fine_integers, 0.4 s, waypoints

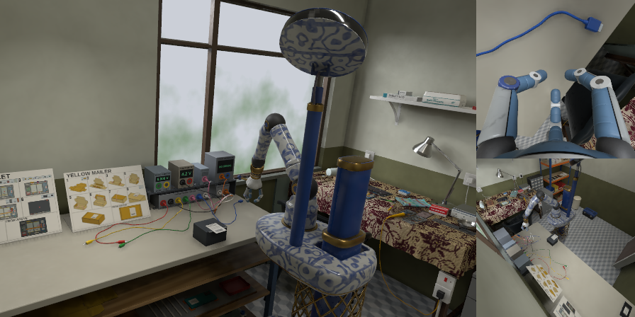R 547 -138 72, 21 -10 -97, 5 -99 11, 34, tips 0 -24 147, 22 13 147, -22 12 146. Base. Camera -876 1141 818, 75 -61 -26, -61 -79 9
54707,-13805,7209,30212,873,3117,3393,0,-2442,14655,2201,1278,14668,-2172,1242,14619,0,0,0

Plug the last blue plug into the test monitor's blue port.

60714,-15999,8447,29738,-6448,1469,3427,0,-2438,14659,2216,1332,14666,-2186,1241,14614,18,0,3
